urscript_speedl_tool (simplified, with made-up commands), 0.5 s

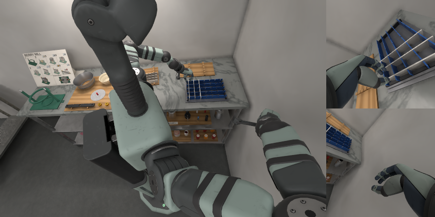R 316 560 293, 11 99 13, 63 -17 75, 14, tips 13 26 105, 20 53 106, 5 52 106, -9 34 55. L 84 786 811, 1 100 2, -97 2 -25, 15, tips 12 -25 105, 20 -53 105, 6 -53 106, -8 -34 55. Base. Camera 862, -11 81 58, 99 13 0

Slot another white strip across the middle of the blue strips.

right: speedl(in_tool([0.000, 0.000, 0.000, 0.00, 0.00, 0.00]), a=5)
right: rq_move(210)
right: set_thumb([0.000, 0.000, 0.000])
right: set_index([0.000, 0.000, 0.000])
right: set_middle([0.000, 0.000, 0.000])
right: set_ring([0.000, 0.000, 0.000])
left: speedl(in_tool([-0.180, 0.207, 0.000, -0.03, 0.00, -0.97]), a=5)
left: rq_move(210)
left: set_thumb([0.000, 0.000, 0.000])
left: set_index([0.000, 0.000, 0.000])
left: set_middle([0.000, 0.000, 0.000])
left: set_ring([0.000, 0.000, 0.000])
set_base([0.000, 0.000, 0.000])
